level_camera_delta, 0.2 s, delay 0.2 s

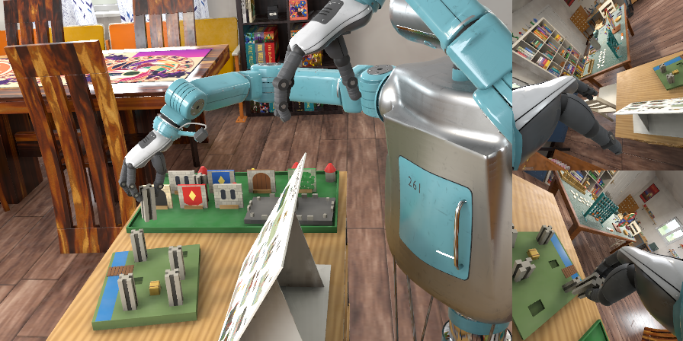R -283 560 1216, -9 99 5, -90 -6 -42, 21, tips 15 29 124, 21 64 125, 4 65 125. L 66 260 828, 0 100 0, 90 0 44, 96, tips 15 12 123, 21 -106 124, 4 -106 125. Base. Camera 734, -3 40 92, 100 8 0

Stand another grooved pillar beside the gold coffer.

R478538401501544505485t501510497i500493498m500496499 L500500500 B500500500
